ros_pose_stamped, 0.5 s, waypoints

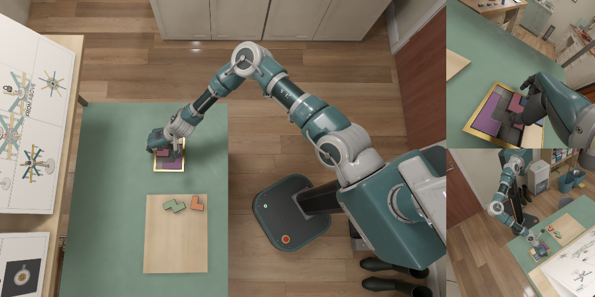R 471 -521 40, 10 15 -98, 86 -51 1, 41, tips 15 9 125, 15 85 126, 6 43 74, -10 40 66, -22 40 59. Base. Camera 400 -165 1172, -13 -21 -97, -86 50 0
pose: {position: {x: 0.4712, y: -0.5211, z: 0.0400}, orientation: {x: -0.866, y: -0.492, z: -0.082, w: 0.038}}
gripper: {position: 0.0407}
thumb: {thumb_x: 0.0149, thumb_y: 0.0087, thumb_z: 0.1246}
index: {index_x: 0.0152, index_y: 0.0854, index_z: 0.1258}
middle: {middle_x: 0.0064, middle_y: 0.0435, middle_z: 0.0739}
ring: {ring_x: -0.0098, ring_y: 0.0404, ring_z: 0.0662}
little: {little_x: -0.0217, little_y: 0.0396, little_z: 0.0593}
base: {forward: 0.0000, left: 0.0000, turn_left: 0.000}

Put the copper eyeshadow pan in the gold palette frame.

pose: {position: {x: 0.4691, y: -0.4916, z: 0.0727}, orientation: {x: -0.820, y: -0.563, z: -0.087, w: 0.056}}
gripper: {position: 0.0427}
thumb: {thumb_x: 0.0150, thumb_y: 0.0068, thumb_z: 0.1245}
index: {index_x: 0.0153, index_y: 0.0864, index_z: 0.1257}
middle: {middle_x: 0.0064, middle_y: 0.0433, middle_z: 0.0732}
ring: {ring_x: -0.0099, ring_y: 0.0404, ring_z: 0.0657}
little: {little_x: -0.0212, little_y: 0.0396, little_z: 0.0591}
